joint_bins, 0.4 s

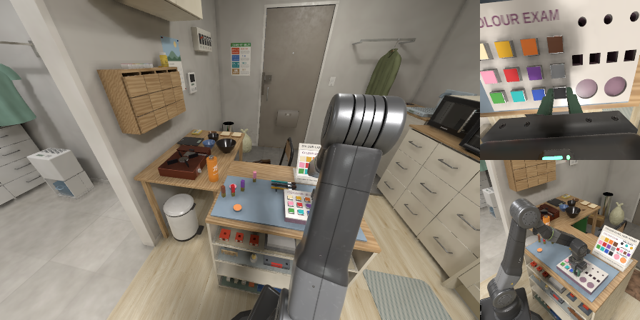R joints -14 33 95 0 52 -11, 509 42 59, 0 0 -100, 42 -91 0, 25. Torso joints 335. Base. Camera -96 53 639, 69 50 -52, 58 -81 0

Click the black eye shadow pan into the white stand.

128 131 129 128 124 128 0 128 128 128 128
